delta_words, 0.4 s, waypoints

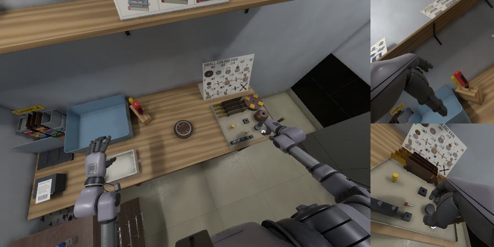R 528 795 308, 1 100 4, -12 -4 99, 44, tips 15 17 124, 23 76 125, 5 76 125, -11 40 66, -27 38 59. L -355 587 128, -10 71 70, 10 71 -70, 96, tips 15 12 123, 26 -105 124, 5 -106 125, -16 -106 122, -40 -102 103. Base. Head -18 66. Camera 915, 0 91 41, 100 0 0

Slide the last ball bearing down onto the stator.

R right 69 down 38 away 12 tipnear 1 cw 16 close 1t500500500i500499500m500499500r500500500l500500500 L right 0 tipnear 1t500500500i500500500m500500500 B500500500 E501500
